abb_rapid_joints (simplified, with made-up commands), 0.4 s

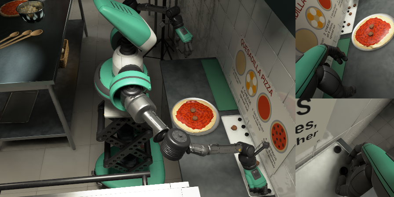R joints 91 65 -109 75 54 -61 101, 559 -531 6, 13 6 -99, 33 -94 -1, 17, tips 17 24 107, 17 70 108, 6 43 74, -10 40 66, -22 39 60. L joints 114 89 -89 138 108 -67 -3, 331 190 236, 1 1 -100, -59 81 0, 62, tips 15 -8 124, 24 -85 125, 6 -86 125, -9 -40 66, -21 -39 59. Torso joints 309. Base. Camera 33 -1015 1162, 6 68 -73, 100 -9 -1
T_ROB_R: MoveAbsJ [90.6,64.7,-108.6,75.3,54.2,-61.3,100.9], v10, fine, tool0;
T_ROB_R: g_MoveTo 17.2;
T_ROB_R: Set_thumb [17.5,24.3,106.6];
T_ROB_R: Set_index [16.9,69.7,107.7];
T_ROB_R: Set_middle [6.3,43.3,74.0];
T_ROB_R: Set_ring [-10.0,40.3,66.1];
T_ROB_R: Set_little [-21.5,39.1,59.7];
T_ROB_L: MoveAbsJ [114.0,88.9,-88.6,138.5,108.0,-66.9,-2.8], v10, fine, tool0;
T_ROB_L: g_MoveTo 62.3;
T_ROB_L: Set_thumb [14.5,-8.3,124.2];
T_ROB_L: Set_index [23.7,-85.3,125.4];
T_ROB_L: Set_middle [6.0,-85.9,125.2];
T_ROB_L: Set_ring [-9.5,-39.9,65.8];
T_ROB_L: Set_little [-21.0,-39.2,59.4];
Set_torso [308.8];
Set_base [0.0,0.0,0.0];

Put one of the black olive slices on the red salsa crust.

T_ROB_R: MoveAbsJ [89.3,63.9,-108.7,74.2,54.0,-60.2,101.6], v30, fine, tool0;
T_ROB_R: g_MoveTo 17.3;
T_ROB_R: Set_thumb [17.5,25.1,107.1];
T_ROB_R: Set_index [16.6,69.8,107.7];
T_ROB_R: Set_middle [6.3,43.1,74.6];
T_ROB_R: Set_ring [-10.0,40.3,66.7];
T_ROB_R: Set_little [-21.6,38.7,60.1];
T_ROB_L: MoveAbsJ [114.0,88.8,-88.6,138.4,107.9,-66.9,-2.7], v10, fine, tool0;
T_ROB_L: g_MoveTo 61.9;
T_ROB_L: Set_thumb [14.5,-8.2,124.2];
T_ROB_L: Set_index [23.6,-85.7,125.4];
T_ROB_L: Set_ring [-9.5,-40.0,65.3];
T_ROB_L: Set_little [-20.5,-39.3,59.3];
